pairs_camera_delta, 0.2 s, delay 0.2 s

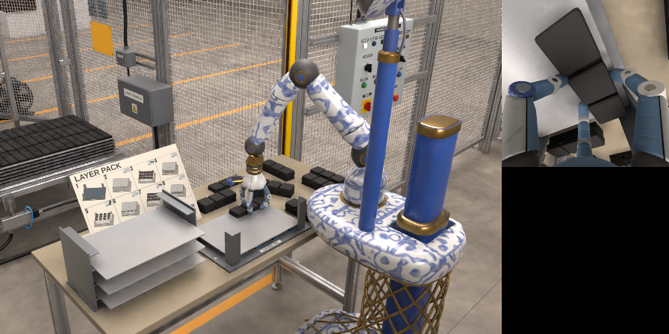R 9 152 1891, -2 90 43, 29 -41 87, 61, tips 0 -36 145, 42 24 147, -29 13 145. Base. Camera 1773, 1 -90 -43

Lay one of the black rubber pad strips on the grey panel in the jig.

position x=+0 y=-16 z=-7 rotation rx=-0.1 ry=+0.0 rz=+0.0 grip=+20 thumb thumb_x=+0 thumb_y=-12 thumb_z=+1 index index_x=+5 index_y=+3 index_z=+0 middle middle_x=-13 middle_y=+10 middle_z=+1
